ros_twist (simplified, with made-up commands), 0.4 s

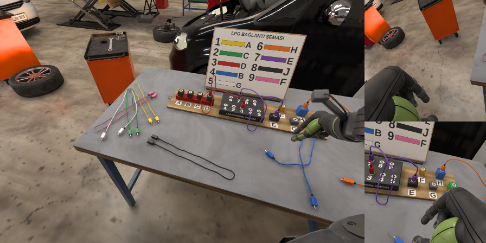R 322 -464 978, 27 20 -94, 59 -81 0, 11, tips 15 28 125, 15 65 126, 7 44 74, -10 40 66, -22 39 59. L 491 398 1035, 3 -16 -99, -98 -18 0, 12, tips 15 -28 124, 15 -65 125, 6 -44 74, -10 -40 66, -21 -39 60. Base. Head -16 45. Camera 99 -22 1377, 68 -20 -71, -28 -96 0

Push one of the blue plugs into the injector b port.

right_twist: {linear: {x: -0.004, y: -0.032, z: -0.080}, angular: {x: 0.17, y: -0.30, z: -0.41}}
right_gripper: {position: 0.011}
right_thumb: {thumb_x: 0.000, thumb_y: 0.000, thumb_z: 0.000}
right_index: {index_x: 0.000, index_y: 0.000, index_z: 0.000}
right_middle: {middle_x: 0.000, middle_y: 0.000, middle_z: 0.000}
right_ring: {ring_x: 0.000, ring_y: 0.000, ring_z: 0.000}
right_little: {little_x: 0.000, little_y: 0.000, little_z: 0.000}
left_twist: {linear: {x: 0.000, y: 0.000, z: 0.000}, angular: {x: 0.00, y: 0.00, z: 0.00}}
left_gripper: {position: 0.012}
left_thumb: {thumb_x: 0.000, thumb_y: 0.000, thumb_z: 0.000}
left_index: {index_x: 0.000, index_y: 0.000, index_z: 0.000}
left_middle: {middle_x: 0.000, middle_y: 0.000, middle_z: 0.000}
left_ring: {ring_x: 0.000, ring_y: 0.000, ring_z: 0.000}
left_little: {little_x: 0.000, little_y: 0.000, little_z: 0.000}
cmd_vel: {linear: {x: 0.000, y: 0.000}, angular: {z: 0.000}}
head: {pan: 0.00, tilt: 0.00}
